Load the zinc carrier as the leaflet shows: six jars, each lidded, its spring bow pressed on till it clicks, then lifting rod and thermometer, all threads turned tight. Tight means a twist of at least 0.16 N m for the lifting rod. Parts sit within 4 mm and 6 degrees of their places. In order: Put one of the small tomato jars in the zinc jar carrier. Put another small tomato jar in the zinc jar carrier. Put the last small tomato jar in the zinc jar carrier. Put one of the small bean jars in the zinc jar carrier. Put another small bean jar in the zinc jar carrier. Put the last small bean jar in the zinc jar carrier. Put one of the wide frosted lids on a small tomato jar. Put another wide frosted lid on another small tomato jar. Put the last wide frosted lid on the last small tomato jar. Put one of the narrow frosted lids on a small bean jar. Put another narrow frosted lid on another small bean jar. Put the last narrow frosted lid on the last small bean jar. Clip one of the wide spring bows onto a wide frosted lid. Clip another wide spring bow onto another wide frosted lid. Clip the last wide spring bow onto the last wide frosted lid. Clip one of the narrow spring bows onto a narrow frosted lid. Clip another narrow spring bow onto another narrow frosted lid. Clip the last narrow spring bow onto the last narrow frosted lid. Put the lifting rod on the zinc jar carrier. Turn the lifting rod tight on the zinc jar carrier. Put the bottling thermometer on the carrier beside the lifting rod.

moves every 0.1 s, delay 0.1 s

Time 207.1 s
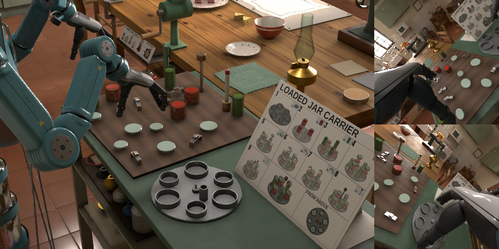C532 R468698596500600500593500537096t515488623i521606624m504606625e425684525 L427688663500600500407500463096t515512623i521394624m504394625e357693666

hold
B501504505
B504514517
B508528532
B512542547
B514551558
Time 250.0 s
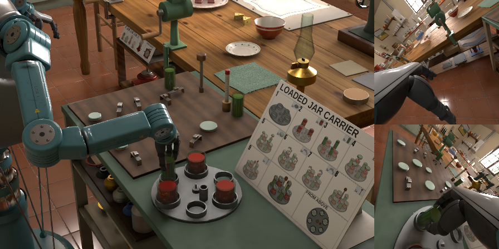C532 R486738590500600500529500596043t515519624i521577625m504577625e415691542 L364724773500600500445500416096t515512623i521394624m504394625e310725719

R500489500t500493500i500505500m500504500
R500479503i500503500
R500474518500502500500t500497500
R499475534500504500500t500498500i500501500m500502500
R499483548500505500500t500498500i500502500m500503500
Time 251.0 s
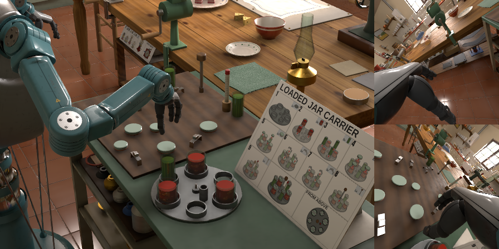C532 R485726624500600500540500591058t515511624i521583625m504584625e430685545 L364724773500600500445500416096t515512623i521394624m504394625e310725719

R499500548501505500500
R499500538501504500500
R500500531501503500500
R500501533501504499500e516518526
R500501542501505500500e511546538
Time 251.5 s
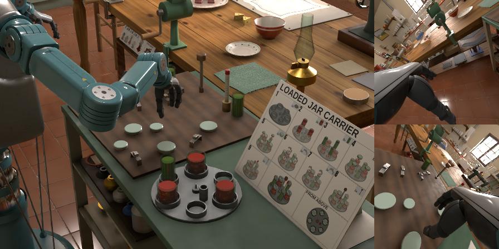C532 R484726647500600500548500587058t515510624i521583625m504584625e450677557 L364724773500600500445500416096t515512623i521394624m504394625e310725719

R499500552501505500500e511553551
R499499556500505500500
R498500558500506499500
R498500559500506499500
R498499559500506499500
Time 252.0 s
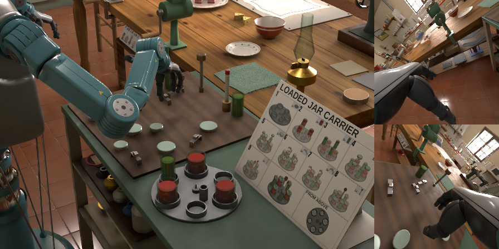C532 R484726673500600500556500583058t515510624i521583625m504584625e455696581 L364724773500600500445500416096t515512623i521394624m504394625e311725719

R498499558500506499500
R499500558501506499500
R499500558501506500500
R499500558501506500500
R498501557500506499500
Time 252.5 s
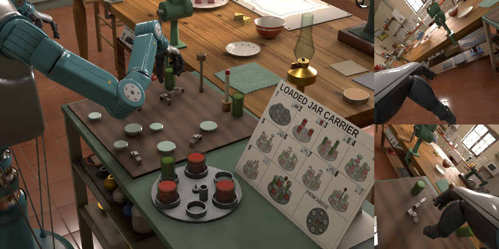C532 R483725703499600500565501576058t515510624i521583625m504584625e455701614 L364724773500600500445500416096t515512623i521394624m504394625e311725719

R498502556500506499500
R499503552501505500500
R500504545501505500500e490481541
R500507532501504499500e492484529
R500507520
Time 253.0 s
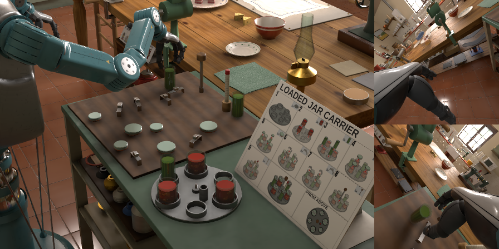C532 R482726730500600499572501570058t515510624i521583625m504584625e450694641 L364724773500600500445500416096t515512623i521394624m504394625e311725719

R500506509501501500500
R501503503
hold
hold
R501502499
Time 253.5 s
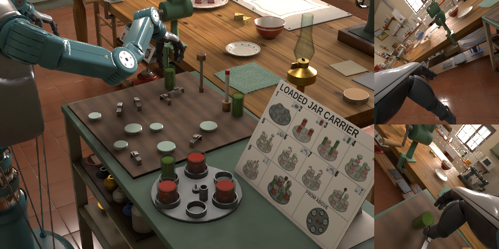C532 R482728734500600500573500569058t515510624i521583625m504584625e448691647 L364724773500600500445500416096t515512623i521394624m504394625e310725719

R501510499
R501519499t500504500i500497500m500498500
R500523500t500506500m500499500
R500520500t501520497i500487499m500494499
R500511500t500501500i500498500m500496500
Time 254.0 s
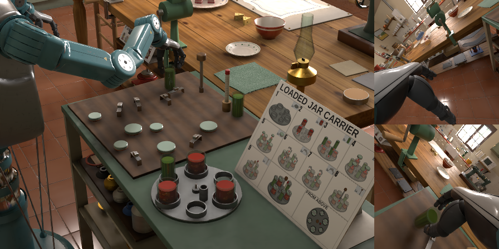C532 R482735734500600500573500569052t515515624i521580625m504582625e447693646 L364724773500600500445500416096t515512623i521394624m504394625e310725719

R500504499t501512498i500491499m500494499
R500501500t499492501i500504500m500500501
Rt500497501i500501501m500496501
Rm500496501
Ri501500500m500495500
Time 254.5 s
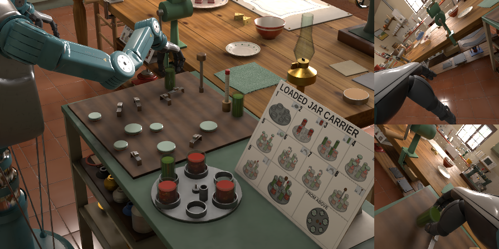C532 R482737733500600500573500569045t515517624i521577626m504576625e446694646 L364724773500600500445500416096t515512623i521394624m504394625e310725719

Rt500501500i500499500m500499500
Rt501520496i500487497m500495498
Rt500503500i500497500m500498500
Rt500502500i500498500
Rt502520495i499487497m501493498
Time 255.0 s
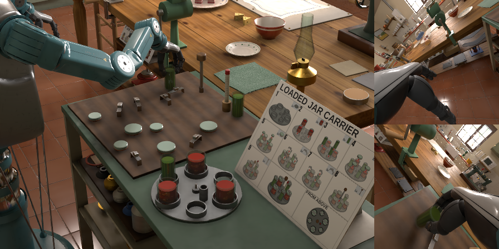C532 R482737733500600500573500569038t515520624i521574625m504572625e446694646 L364724773500600500445500416096t515512623i521394624m504394625e310725719

Rt504537487i499476493m501488496
Rt504541484i499473491m501486495
R500494500t505543481i499471490m500485495
R500484500t505545480i499468489m500483494
R503475492500502500500t505543480i499469489
R507471478500506500500t504541483i500471490m501485495
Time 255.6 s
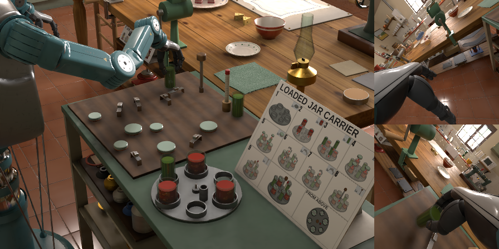C532 R482735733500600500573500569034t515523624i521573625m504571625e446693646 L364724773500600500445500416096t515512623i521394624m504394625e310725719

R511476464500510500500t504537486i500475492m501487496
R514485454500513500500t503533489i500477494m501488497
R516494448500514501500t503529491i498480495m501489497
R516499445500513501500t502525493i499482496m500491497
R516501445499513500500t502523493i499485496m500492497e510508458
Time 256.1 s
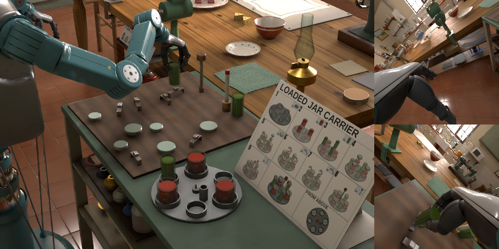C532 R488725715500600501584499555035t515522624i521573625m504571625e452697632 L364724773500600500445500416096t515512623i521394624m504394625e310725719

R517501445499513500500t502521495i500486497m500493498
R517501445499512501500
R516501445500512501500t502527492i499482495m501491497
R516501446500511500500t503529491i499481495m501490497
R516501446499510500500t503530491
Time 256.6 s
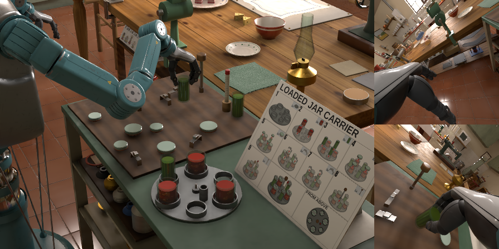C532 R496725687500600501594500535035t515522624i521573625m504571625e456700610 L364724773500600500445500416096t515512623i521394624m504394625e310725719

R517501446499510500500t503532489i499479494m500489496
R517501446500510500500
R516500446500509500500e498489456
R516500446499508500500
R516500446499507500500
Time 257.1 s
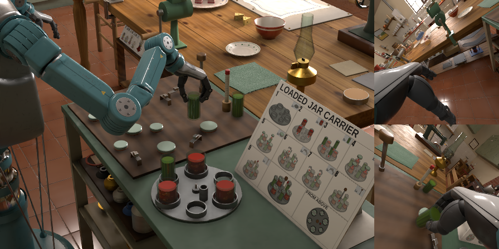C532 R506726656500600501599499517035t515522624i521573625m503571625e455697583 L364724773500600500445500416096t515512623i521394624m504394625e310725719

R516501446500507500500t503530490i500480494m501490497
R516500446500507500500
R517501445499506501500t503528491i499481495
R517501446499505501500
R516500446500505500500
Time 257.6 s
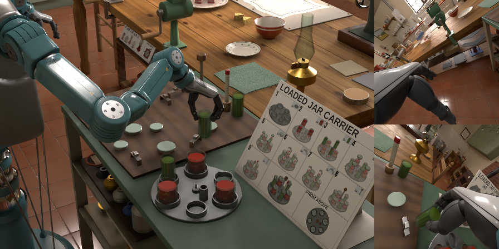C532 R513726630500600500600500506035t515522624i522573625m504571625e451689566 L364724773500600500445500416096t515512623i521394624m504394625e310725719

R516500446500505499500
R516500446499504499500t502527492i500482495m500491497
R516502449499503500500
R514504454500503500500
R511506463
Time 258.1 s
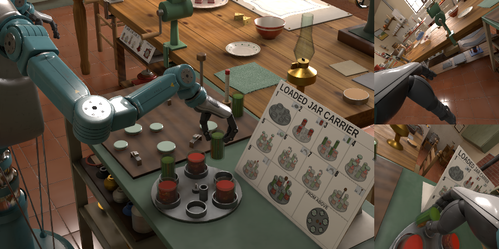C532 R522727602500600500600500499035t515522624i522573625m504571625e443682553 L364724773500600500445500416096t515512623i521394624m504394625e310725719

R507508474
R504506486499501500500
R502503495
hold
hold
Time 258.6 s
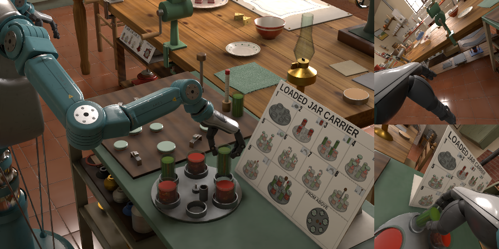C532 R525730590500600500600500497035t515522624i522573625m503571625e439684551 L364724773500600500445500416096t515512623i521394624m504394625e310725719

hold
hold
R499505500
R499510499
R499513499t503526492m501491497
R499513500
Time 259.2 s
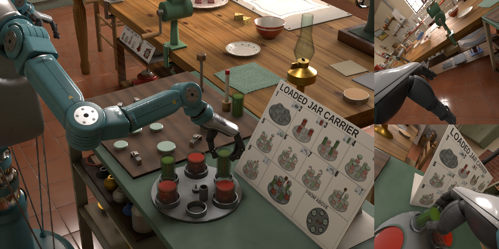C532 R525733590500600500600500497035t515522624i522573625m503571625e439685551 L364724773500600500445500416096t515512623i521394624m504394625e310725719

R499512501i498482495
R500510500t502521495i498486497m501493498
R500506500t500507499i500495499m500498499
R500502500t500499500i501500500m500501500
Rt500499500i501501500
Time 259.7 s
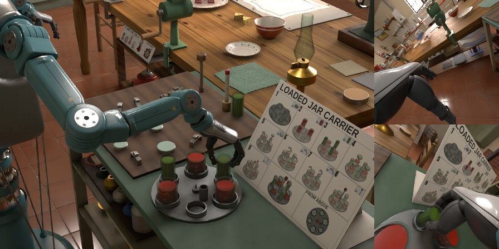C532 R525737590500600500600500497036t516521625i522573625m504571625e438687552 L364724773500600500445500416096t515512623i521394624m504394625e310725719

Rt500499500i500502500m500502500
Rt500499500i500502500m500503500
Rt500498500i500503500m500503500
hold
R500498500t500496500i500502500m500502500
R500489501t500493500i499505500m500506500
R501480505500499500500t500495500i499504500
R504476520500498500500e514485503
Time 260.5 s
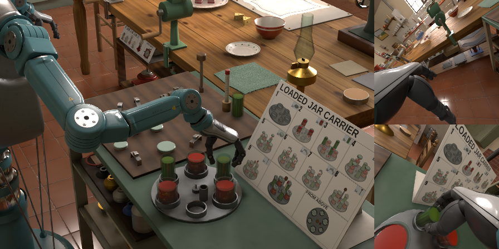C532 R525736590500600500600500497048t515515625i522579625m504577625e439686552 L364724773500600500445500416096t515512623i521394624m504394625e310725719

R507479536500497500500t500499500m500502500e523481510
R508485547500496500500t500498500i500502500m500503500e527484517
R509492550500496500500e526496525
R509496552501496500500e523512534
R510498555501496500500
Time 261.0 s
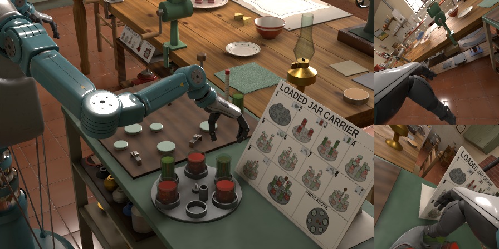C532 R529727611500600499600500503057t515511625i521583625m504583625e452682562 L364724773500600500445500416096t515512623i521394624m504394625e310725719

R510499558501495500500
R510498558500495500500
R510498558500495499500
R510498557500495499500
R509499557501495499500
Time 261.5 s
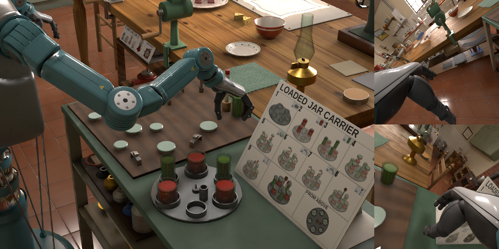C532 R533726638499600500600501510058t515511625i521583625m504584625e459690583 L364724773500600500445500416096t515512623i521394624m504394625e310725719

R509499556501495499500
R509499556500495500500
R510499556500495500500
R509501552500496499500
R508503546500497499500
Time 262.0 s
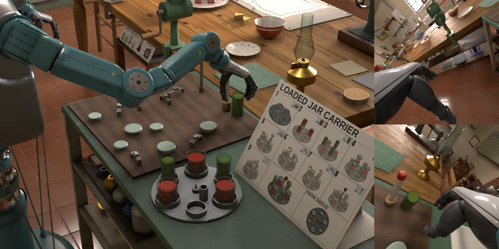C532 R538726667499600500598501519058t515511625i521583625m504584625e463688611 L364724773500600500445500416096t515512623i521394624m504394625e310725719

R506505534501497499500
R504506522501498499500
R502505510
R501502504
hold
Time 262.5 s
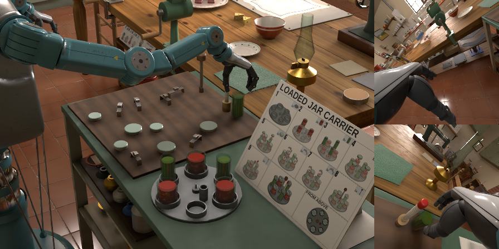C532 R541728683500600500597500523058t515511625i521583625m504584625e463682629 L364724773500600500445500416096t515512623i521394624m504394625e310725719

hold
hold
R500511499
R500520499t500503500i500497500m500497500
R500523500t500505500m500498500
R500519500t501520497i499487499m501493499
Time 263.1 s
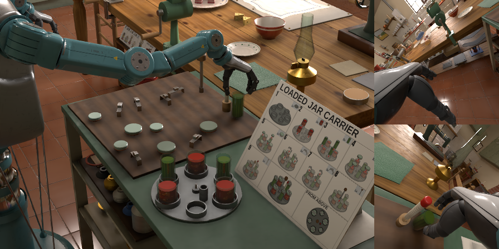C532 R541732683500600500597500523057t515511625i521582625m504583625e462683629 L364724773500600500445500416096t515512623i521394624m504394625e310725719

R500511500t500501500i500499500m500499500
R500504500t501514497i500490498m500493499
Rt500493500i500504500m500500501
Rt500496500i500501500m500498500
Rt500496501m500496501
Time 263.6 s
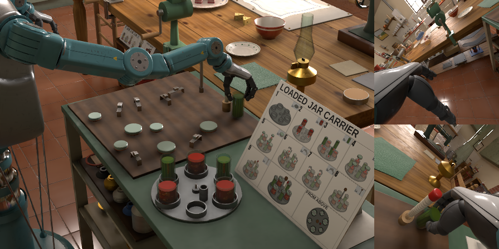C532 R541737683500600500597500523042t515519624i521576625m504577625e461684631 L364724773500600500445500416096t515512623i521394624m504394625e310725719

Ri500501500m500495500
Rm500495500
Rt500510499i500494500m500498499
Rt502528493i499482497m500492497
Rt504542484i499472492m500487495
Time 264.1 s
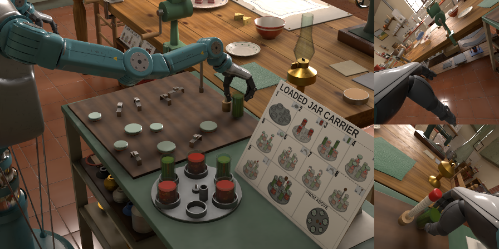C532 R541737683500600500597500523041t515519624i521576625m504572625e461684631 L364724773500600500445500416096t515512623i521394624m504394625e310725719

R500500500t505543482i499472491m501485495
R500498500t505543481i499469489m501483494
R500489500i499468489m501482494
R500478498t504542481i500469489
R495469489500501500500t503540483i501472491m501485495
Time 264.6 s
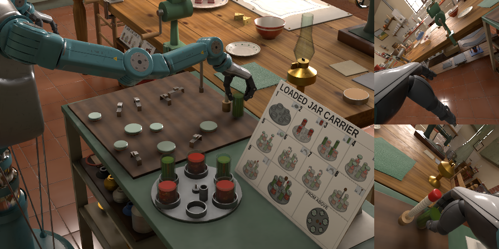C532 R541734683500600500597500523034t516523624i519573625m503571625e462683629 L364724773500600500445500416096t515512623i521394624m504394625e310725719

R490466477500503500500t502536486i500475493m501487496
R483474463500505501500t502532489i498478494m501488496e504514451
R478484453500506501500t502529491i499480495m501489497e501515443
R475492448500506501500t501526492i500482495m501490497e496514440
R474495447500506501500t501524493i500483496
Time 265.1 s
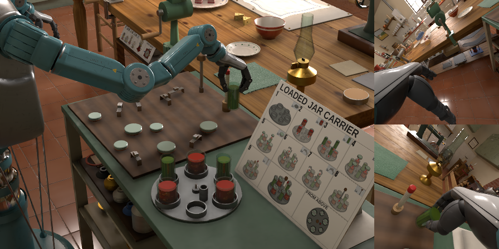C532 R535722669500600500599499517035t516523624i521573625m504571625e463689610 L364724773500600500445500416096t515512623i521394624m504394625e310725719

R474497446499507501500t501523493i499484496m501491497
R475498446499507501500t501524493
R476497446500507501500t501527492i499482496m500490497
R477497446500507501500t502531490i499480494m500488496
R479497445500507501500t502532489i499479494
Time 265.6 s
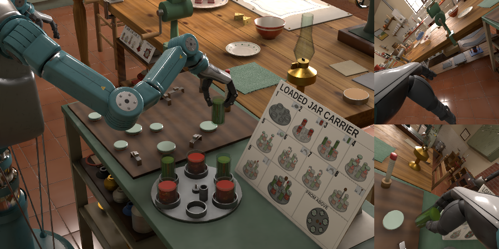C532 R522720642501600500600499505035t515522624i522573625m504571625e457691581 L364724773500600500445500416096t515512623i521394624m504394625e310725719

R481498446500507501500
R484497447500506501500t503531490e476485456
R487497447499506501500e471500466
R489497445499506501500
R491497442499507500500t503530490i498481494m501489496
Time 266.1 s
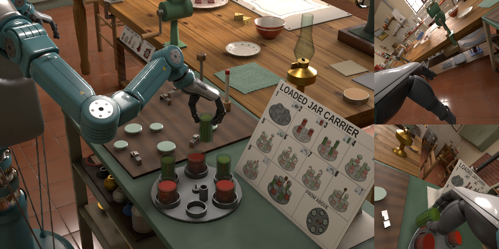C532 R512719614500600501600500494035t515522624i522572625m504571625e445685557 L364724772500600500445500416096t515512623i521394624m504394625e310725719

R493497440499507500500
R494497440499507500500
R494498440499507501500
R494499440499508501500t503532489i499479494m501488496
R494501440500508500500
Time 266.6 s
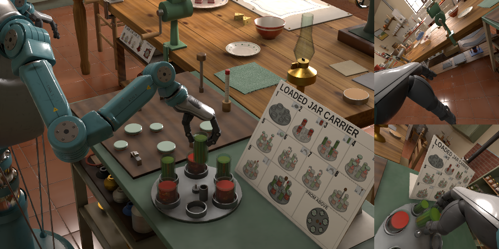C532 R508718585500600501598500483035t515522624i521573625m504571625e428693548 L364724773500600500445500416096t515512623i521394624m504394625e311725719

R494504442500507500500e474504492
R495515452499505500500
R497525465499504500500
R498528481
R499524493
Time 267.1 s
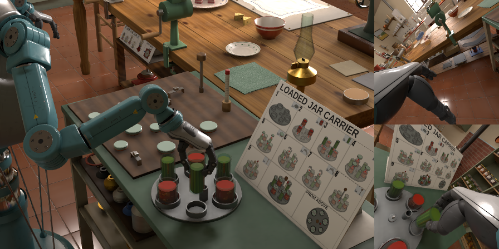C532 R506723559500600501596500472035t515522624i521573625m504571625e415697546 L364724772500600500445500416096t515512623i521394624m504394625e310725719

R500514499
R500505501
hold
hold
hold
